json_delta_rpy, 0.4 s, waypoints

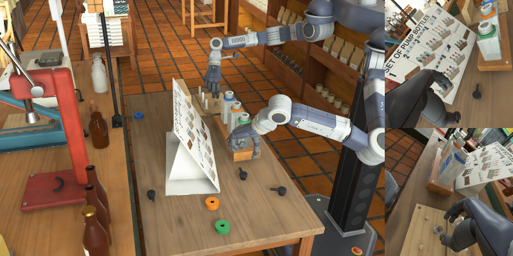R 470 -387 68, 0 0 -100, 35 94 0, 30, tips 15 24 124, 24 69 125, 6 69 125, -10 40 66, -21 39 60. L 536 217 145, 0 0 -100, -64 77 0, 57, tips 15 -11 124, 24 -83 126, 7 -83 126, -10 -40 66, -21 -39 60. Base. Camera 908 1175 861, -17 -84 -52, -98 21 -2

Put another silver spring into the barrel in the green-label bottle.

{"right": {"position": {"x": -0.1, "y": 0.1, "z": -38.8}, "grip": 0.32, "thumb": {"thumb_x": 0.1, "thumb_y": 0.2, "thumb_z": 0.0}, "index": {"index_x": -0.1, "index_y": -0.6, "index_z": -0.1}, "middle": {"middle_x": 0.0, "middle_y": 0.1, "middle_z": 0.0}, "ring": {"ring_x": 0.0, "ring_y": 0.1, "ring_z": -0.3}, "little": {"little_x": 0.2, "little_y": 0.0, "little_z": 0.0}}, "left": {"position": {"x": 0.1, "y": 0.0, "z": 0.0}, "rotation": {"roll": -0.1, "pitch": 0.0, "yaw": 0.0}, "thumb": {"thumb_x": 0.1, "thumb_y": 0.7, "thumb_z": 0.0}, "index": {"index_x": 0.0, "index_y": -0.2, "index_z": 0.0}, "ring": {"ring_x": 0.0, "ring_y": 0.0, "ring_z": -0.5}, "little": {"little_x": -0.6, "little_y": -0.1, "little_z": -0.4}}, "base": {"forward": -0.1, "left": 0.0, "turn_left": 0.0}}
